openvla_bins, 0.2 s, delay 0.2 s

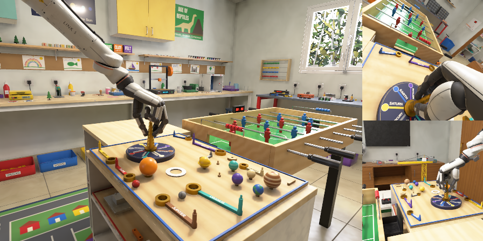R -119 42 842, 1 98 21, 98 -5 20, 7, tips 21 51 176, 33 76 177, 8 83 177, -14 61 79, -31 59 72. Base. Camera 1101, 2 -98 -21

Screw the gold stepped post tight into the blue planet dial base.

128 128 128 126 188 142 0 128 128 128 128 128 128 128 128 128 128 128 128 128 128 128 128 128 128
